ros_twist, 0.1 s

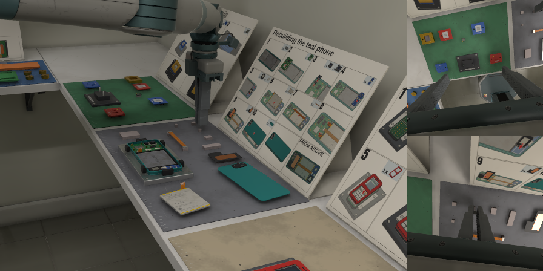R 720 -38 858, 0 0 -100, 3 -100 0, 8. L 555 248 1072, 0 0 -100, 0 -100 0, 128. Base. Camera 229 -1166 1314, 38 85 -38, 92 -39 4

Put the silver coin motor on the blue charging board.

right_twist: {linear: {x: -0.118, y: -0.169, z: 0.045}, angular: {x: 0.00, y: 0.00, z: 0.00}}
right_gripper: {position: 0.008}
left_twist: {linear: {x: 0.000, y: 0.000, z: 0.000}, angular: {x: 0.00, y: 0.00, z: 0.00}}
left_gripper: {position: 0.128}
cmd_vel: {linear: {x: 0.000, y: 0.000}, angular: {z: 0.00}}
